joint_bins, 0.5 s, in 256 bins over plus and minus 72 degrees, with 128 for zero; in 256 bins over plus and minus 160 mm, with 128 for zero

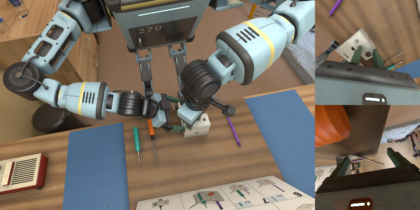R joints 111 40 -104 115 -82 25 -29, 428 3 39, 0 80 -61, -100 0 0, 110. L joints 138 14 -109 93 -74 74 -67, 500 26 114, 0 -1 -100, 63 -78 1, 32. Torso joints 356. Base. Camera 757 -80 665, -53 0 -85, 16 98 -9

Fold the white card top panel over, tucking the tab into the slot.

128 126 131 123 131 130 127 171 128 128 128 127 129 129 127 75 128 128 128 128
